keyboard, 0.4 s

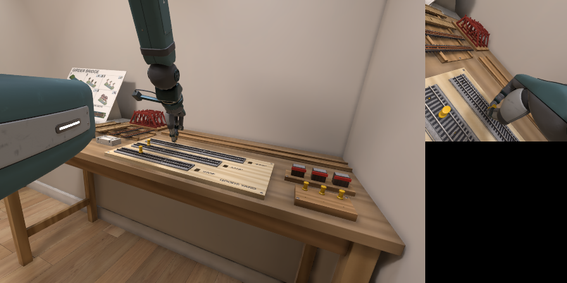R -117 180 653, 1 100 6, 21 -6 98, 0, tips 15 37 124, 16 55 125, 7 45 63. Base. Camera 226, 2 27 96, 100 -8 0

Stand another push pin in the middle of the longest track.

> a1 f7 w1
